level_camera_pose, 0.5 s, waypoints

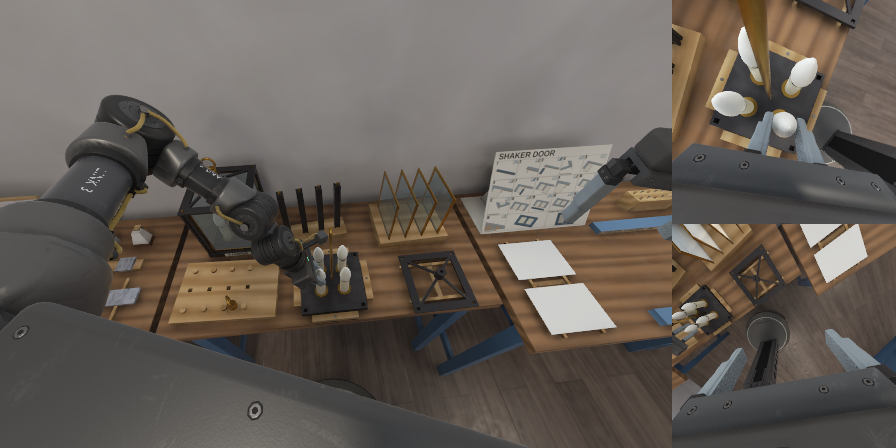R 392 268 215, 0 100 0, 97 0 -25, 110. L -47 639 316, 41 91 11, 27 -1 -96, 30. Base. Head 14 52. Camera 774, 0 79 62, 100 0 0
R598567304500600500597500475110 L488660329541591511527499404030 B500500500 E500500

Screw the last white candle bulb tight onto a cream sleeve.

L488660330532591473436500423025 E499500
